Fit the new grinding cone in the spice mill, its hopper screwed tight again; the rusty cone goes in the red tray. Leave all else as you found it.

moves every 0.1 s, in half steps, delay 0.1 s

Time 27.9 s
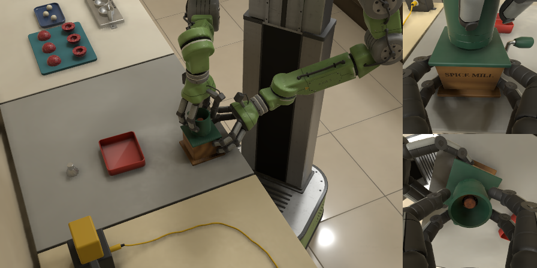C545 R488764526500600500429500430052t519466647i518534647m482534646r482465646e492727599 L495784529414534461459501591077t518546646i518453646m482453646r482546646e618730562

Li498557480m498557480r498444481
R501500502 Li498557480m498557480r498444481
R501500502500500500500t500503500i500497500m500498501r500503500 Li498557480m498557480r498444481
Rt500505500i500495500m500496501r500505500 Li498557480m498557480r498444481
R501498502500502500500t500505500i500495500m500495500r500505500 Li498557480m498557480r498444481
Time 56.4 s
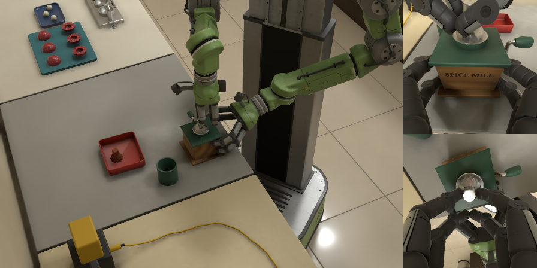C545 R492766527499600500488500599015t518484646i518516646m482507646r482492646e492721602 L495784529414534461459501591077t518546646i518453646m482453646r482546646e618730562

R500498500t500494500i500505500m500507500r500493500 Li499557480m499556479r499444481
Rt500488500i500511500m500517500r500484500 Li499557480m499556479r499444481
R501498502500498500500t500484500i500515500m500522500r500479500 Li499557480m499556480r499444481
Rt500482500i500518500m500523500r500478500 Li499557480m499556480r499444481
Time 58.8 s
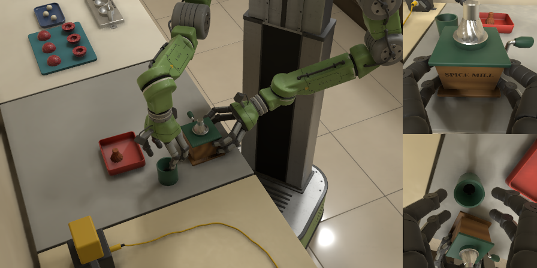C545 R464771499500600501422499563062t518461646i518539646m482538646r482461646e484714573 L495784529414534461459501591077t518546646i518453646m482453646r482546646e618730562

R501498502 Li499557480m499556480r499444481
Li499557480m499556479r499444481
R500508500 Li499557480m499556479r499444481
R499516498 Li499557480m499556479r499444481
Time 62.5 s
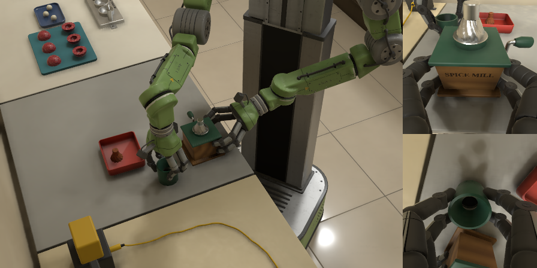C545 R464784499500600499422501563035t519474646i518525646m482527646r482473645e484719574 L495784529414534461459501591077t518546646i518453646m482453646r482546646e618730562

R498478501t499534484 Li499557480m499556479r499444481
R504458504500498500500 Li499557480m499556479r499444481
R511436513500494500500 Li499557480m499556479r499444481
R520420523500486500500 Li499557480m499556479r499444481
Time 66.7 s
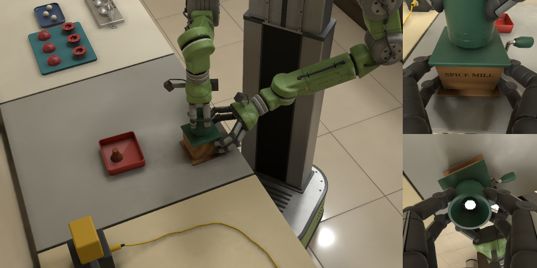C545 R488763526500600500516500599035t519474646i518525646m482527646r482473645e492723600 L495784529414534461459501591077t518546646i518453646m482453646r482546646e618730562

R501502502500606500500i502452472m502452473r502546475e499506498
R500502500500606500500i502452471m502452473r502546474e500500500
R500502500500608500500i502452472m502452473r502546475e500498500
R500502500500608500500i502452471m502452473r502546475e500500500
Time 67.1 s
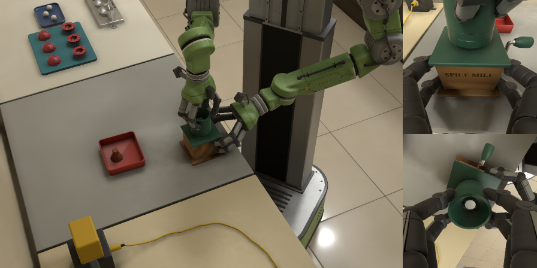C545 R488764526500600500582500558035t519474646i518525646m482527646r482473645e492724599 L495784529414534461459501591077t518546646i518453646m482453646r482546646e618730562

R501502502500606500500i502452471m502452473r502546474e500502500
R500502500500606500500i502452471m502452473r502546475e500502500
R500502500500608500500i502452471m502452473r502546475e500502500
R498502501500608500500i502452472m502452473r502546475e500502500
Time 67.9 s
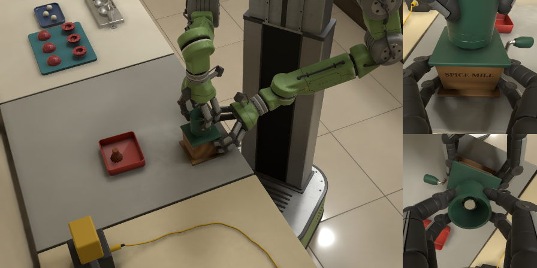C545 R488764526500600501556500417035t519474646i518525646m482527646r482473645e492724599 L495784529414534461459501591077t518546646i518453646m482453646r482546646e618730562

R498502501498606501500i502452472m502452473r502546475e501502502
R498502501498606501500i502452472m502452473r502546475e499502503
R499502503501608502500i502452472m502452473r502546475
R499502503501600502500i502452472m502452473r502546475e499508498
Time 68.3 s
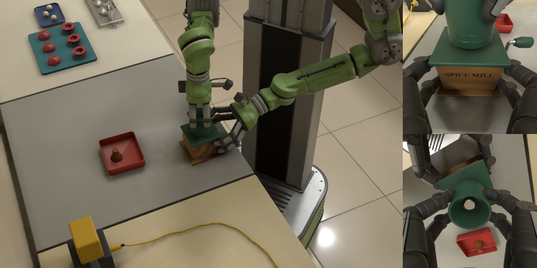C545 R488764526500600500480500402035t519474646i518525646m482527646r482473645e492725599 L495784529414534462459501591077t518546646i518453646m482453646r482546646e618730562

R498502501500584500500i502452471m502452473r502546475
R498502501500558500500i502452472m502452473r502546475
Ri502452472m502452473r502546475
R499502503501506502500i502452472m502452473r503546475
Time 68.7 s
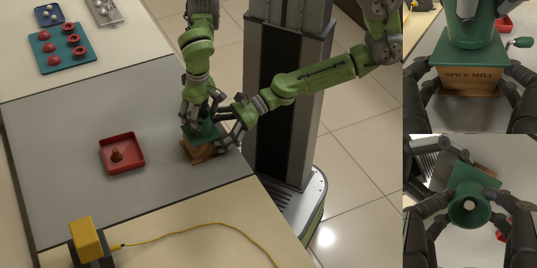C545 R488764526500600500433500426035t519474646i518525646m482527646r482473645e492726598 L495784529414534462459501591077t518546646i518453646m482453646r482546646e618730562

Ri502452472m502452473r503546475
Ri502452472m502452473r503546475
R499504503500500500500t499518494i502473490m502473491r502526491
Rt500501500i500499500m500499500r500501500
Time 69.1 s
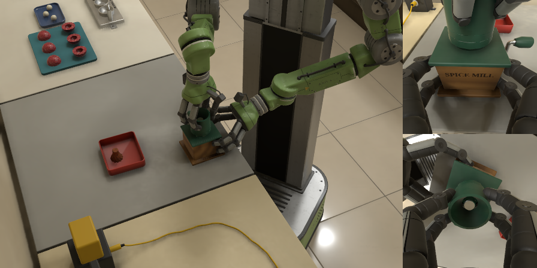C545 R488764526500600500432500427036t519474646i518526646m482527646r482473645e492726599 L495784529414534462459501591077t518546646i518453646m482453646r482546646e618730562

R499504503500502500500t500499500i500501500m500501500r500499500
Rt500499500i500501500m500501500r500499500
Rt500499500i500501500m500501500r500499500
Rt500498500i500501500m500502500r500498500
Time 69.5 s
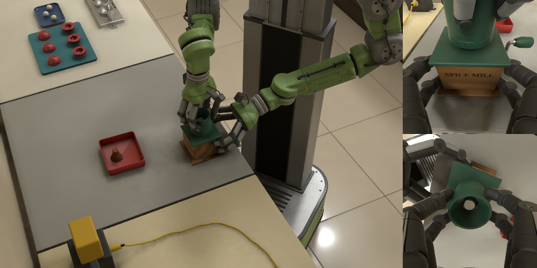C545 R488764526500600500431500428042t519471646i518529646m482530646r482470646e492726599 L495784529414534462459501591077t518546646i518453646m482453646r482546646e618730562

R498502501500482500500t500495500i500506500m500505500r500495500
R498500501500456500500t500494500i500507500m500505500
R501498502500428500500t500496500m500503500
R501498502500408500500i500502501r500499501
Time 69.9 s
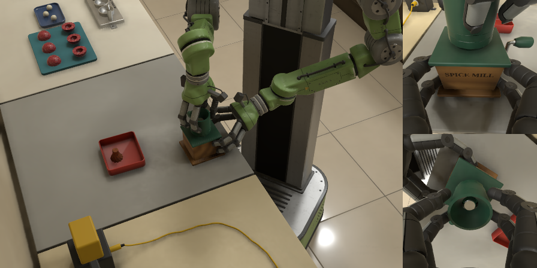C545 R488765526500600500456500410053t519465646i518535646m482534646r482466646e492725599 L495784529414534461459501591077t518546646i518453646m482453646r482546646e618730562

R501498502500396500500t500500501
R501498502500394500500i500499500r500500501e501476506 Le500502500
R501500502500394500500
R500500500500394500500
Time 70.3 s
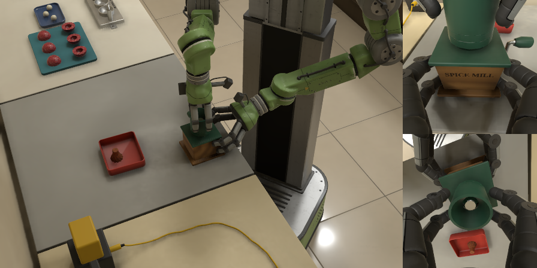C545 R488765526500600501532501405053t519465647i518535647m482534646r482466647e492721600 L495784529414534461459501591077t518546646i518453646m482453646r482546646e618731562

R498498501500394500500
R501498502500394500500
R501500502500394500500
R501500502500394500500e500478504
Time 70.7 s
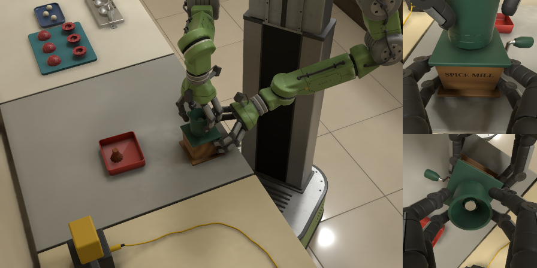C545 R488764526499600500590501456053t519465647i518534647m482534646r482466647e492717601 L495784529414534461459501591077t518546646i518453646m482453646r482546646e618731562

R499500503500392500500
R501498502499392498500
R501498502500394500500
R500500500500394500500e500494500
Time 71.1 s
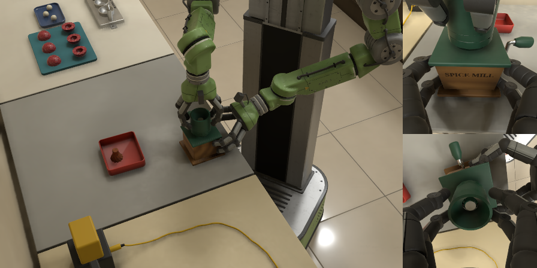C545 R488764526500600500594500533053t519465647i518534647m482534646r482466647e492713602 L495784529414534461459501591077t518546646i518453646m482453646r482546646e618730562

R500500500500394500500e499504498
R500498500500394500500
R500498500500394500500e500498500
R499500503500392500500
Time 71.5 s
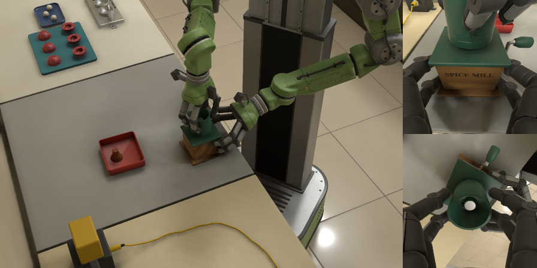C545 R488764526500600500543500590053t519465647i518534647m482534646r482466647e492713602 L495784529414534461459501591077t518546646i518453646m482453646r482546646e618730562

R499500503500392500500e500500500
R501498502500394500500e499506498
R501498502500394500500
R500500500500392500500e500498500
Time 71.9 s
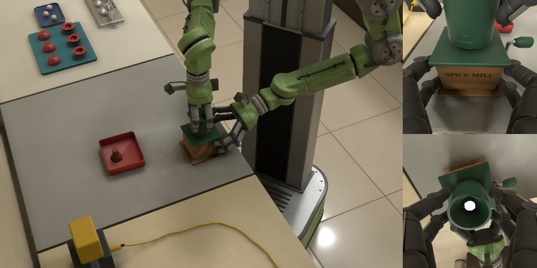C545 R488764526500600500465500594053t519465647i518534647m482534646r482466647e492713602 L495784529414534461459501591077t518546646i518453646m482453646r482546646e618731562

R500500500500392500500e499502498
R501500502500394500500e500502500
R499498503500402500500
R499498503502416499500e499500498
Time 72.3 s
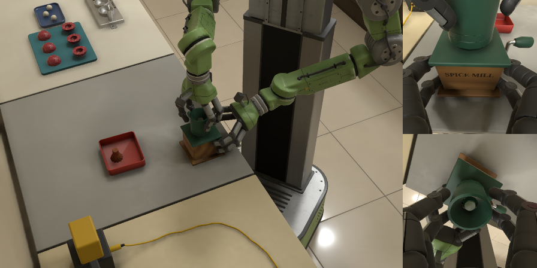C545 R488764526499600500410499543053t519465647i518534647m482534646r482466647e492712602 L495784529414534461459501591077t518546646i518453646m482453646r482546646e618731562

R501500502502442499500
R500500500500474500500
hold
hold
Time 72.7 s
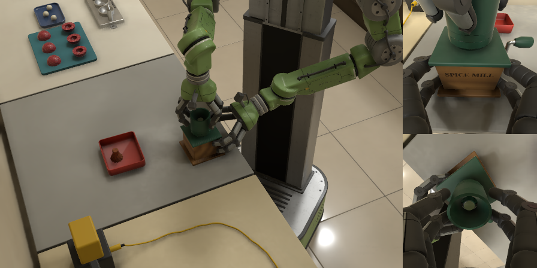C545 R488764526499600501402499518053t519465647i518534647m482534646r482466647e492713602 L495784529414534461459501591077t518546646i518453646m482453646r482546646e618731562

hold
R501500502500498500500t500506500i500495500m500496501r500505500
hold
R500498500500498500500t500506500i500495500m500495501r500505500
R500498500t500506500i500495500m500495500r500506500
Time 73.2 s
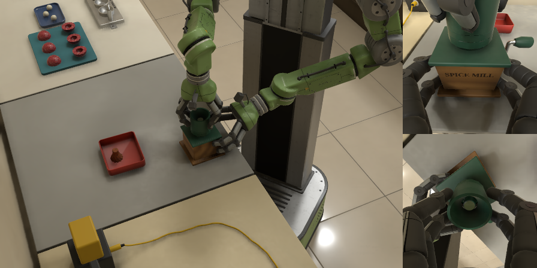C545 R488764526500600501401499517044t519470647i518530647m482531647r482470647e492713602 L495784529414534461459501591077t518546646i518453646m482453646r482546646e618731562

Rt500501500i500495500m500494500r500506500
Ri500499500m500498500r500501500
Rt499516495i500480494m500480494r500520494
R501500502500504500500t499528489i500465486m500465485r500535485
R501500502500528500500t500529488i500463483m500462483r500538482
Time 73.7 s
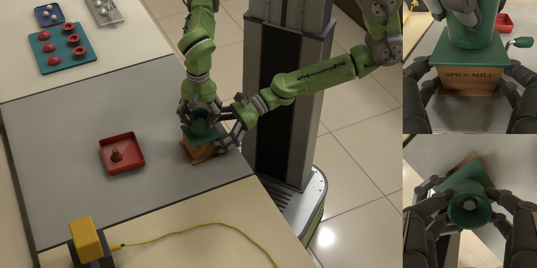C545 R488765526500600501402499517038t519473647i518527646m482527647r482474647e492713602 L495784529414534461459501591077t518546646i518453646m482453646r482546646e618731562

R498498501498558501500
R498498501498584501500r500536484
R501498502500598500500t499529488i500461482m500461481r500538482
R501498502500604500500t499532486i500457478m500457478r500542478
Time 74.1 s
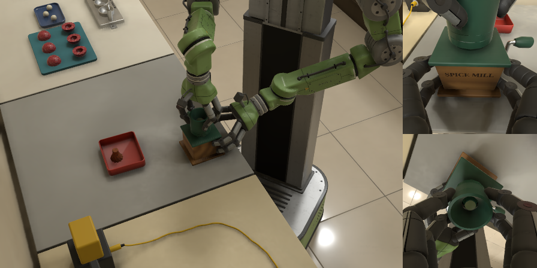C545 R488765526500600501426499567037t519474646i518527646m482527646r482474646e492716601 L495784529414534462459501591077t518546646i518453646m482453646r482546646e618731562

R501498502498606501500t499535483i500453474m500453474r500546474
R499498503498608501500t499536482i500452472m500452472r500548472
R499498503500608500500
R499498503500608500500
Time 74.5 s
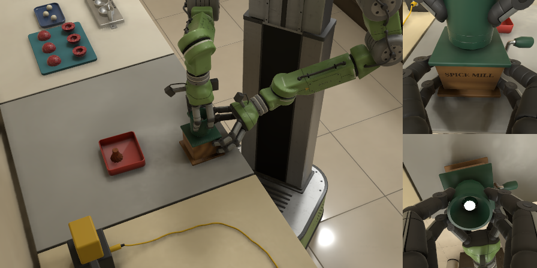C545 R488765526500600501496499600037t519474646i518527646m482526646r482474646e492720601 L495784529414534462459501591077t518546646i518453646m482453646r482546646e618731562

R499498503498606501500
R499498503498606501500
R501498502500606500500
R499498503501608502500e500502496
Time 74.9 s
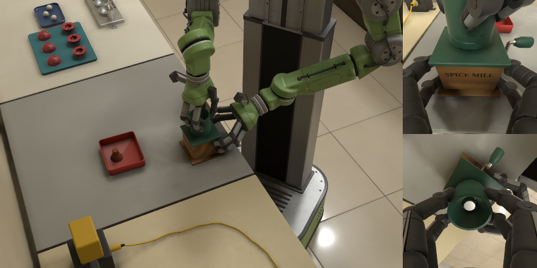C545 R488765526500600500569500573037t519474646i518527646m482526646r482474646e492725600 L495784529414534462459501591077t518546646i518453646m482453646r482546646e618731562

R499498503501608502500
R501498502500606500500e501498502
R501498502498606501500
R500498504501608502500e501500502
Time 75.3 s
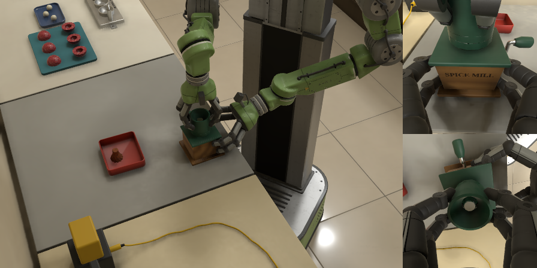C545 R488765526500600500600500502037t519474646i518527646m482526646r482474646e492725599 L495784529414534462459501591077t518546646i518453646m482453646r482546646e618730562

R502498504501608502500e501496502
R502498504500606500500e501496502
R502498504498606501500e501500502
R499498503501606502500e500500500
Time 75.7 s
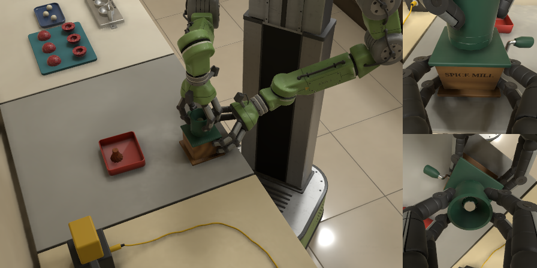C545 R488765526500600500571500430037t519474646i518527646m482526646r482474646e492725600 L495784529414534462459501591077t518546646i518453646m482453646r482546646e618730562

R501498502501608502500e500498500
R501498502500608500500e500500500
R501498502500606500500e500500500
R501498502500606500500e500498500
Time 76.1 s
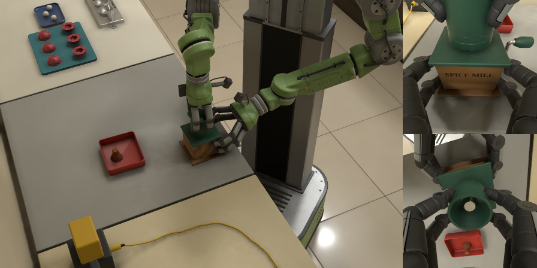C545 R488765526500600500500500400037t519474646i518527646m482526646r482474646e492725599 L495784529414534462459500591077t518546646i518453646m482453646r482546646e618730562

R501498502500604500500
R501498502500592500500
R501498502500574500500
R501498502500542500500
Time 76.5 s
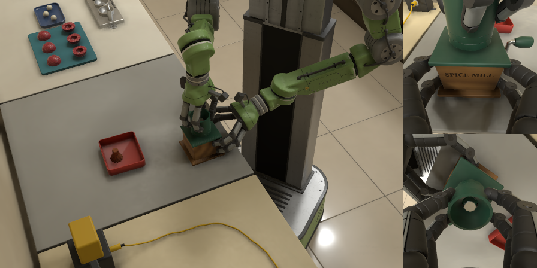C545 R488765526500600500437500422037t519474646i518527646m482526646r482474646e492727599 L495784529414534462459500591077t518546646i518453646m482453646r482546646e618730562

Rt499534484i501455476m501455476r501545475
Rt499528489i501462483m501462483r501538482
R501498502500500500500i501462483r501538482
Rt499526489i501464484m501464484r501536483
Rt499520493i501472490m501472490r501528489
R501498502500502500500t500507499i500490498m500490498r500510498
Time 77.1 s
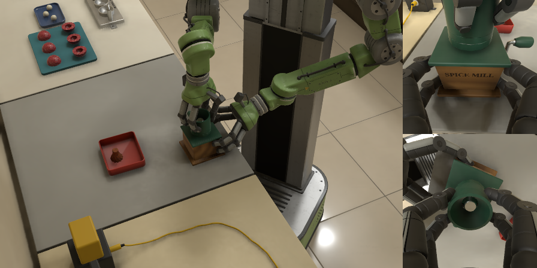C545 R488765526500600500432500426037t519474646i518527646m482526646r482474646e492727599 L495784529414534461459500591077t518546646i518453646m482453646r482546646e618730562

Rt500499500i500500501m500500501r500500501
Rt500499500i500501500m500501500r500499500
Rt500499499i500501499m500501499r500499499
Rt500499499i500502499m500502499r500499499
R501498502500496500500t500495500i500505500m500505500r500494500
R499498503500472500500t499494500i500506500m500506500r500493500
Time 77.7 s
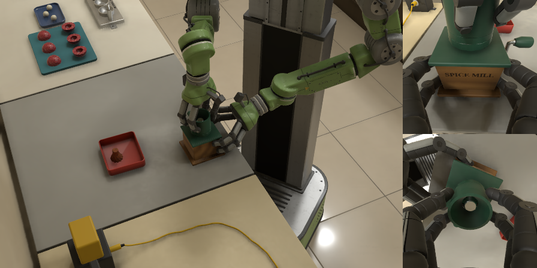C545 R488765526500600500432500427044t520470646i518530646m482530646r482471646e492727599 L495784529414534461459501591077t518546646i518453646m482453646r482546646e618730562

R499500503500444500500t499496500i500504500
R500500500500418500500m500502500r500498500e500480504 Le500502500
R500500500500402500500
R501498502500394500500
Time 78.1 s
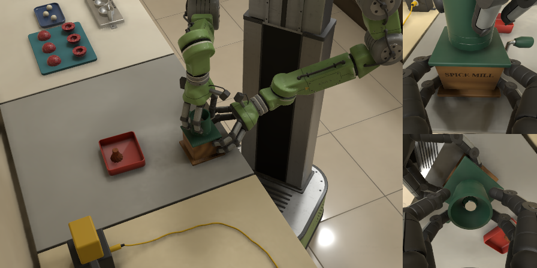C545 R488765526500600500473500404053t519466646i518535646m482535646r482465646e492724600 L495784529414534461459501591077t518546646i518453646m482453646r482546646e618730562

R501498502500394500500
R500498500500394500500
R500500500500394500500
R499500503500392500500
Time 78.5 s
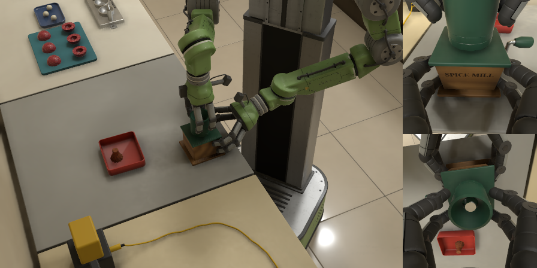C545 R488765526500600500549500413053t519466646i518535646m482535646r482465646e492721601 L495784529414534461459501591077t518546646i518453646m482453646r482546646e618730562

R499500503500392500500e501474506 Le500502500
R501498502500394500500
R501498502500394500500
R500498500500394500500
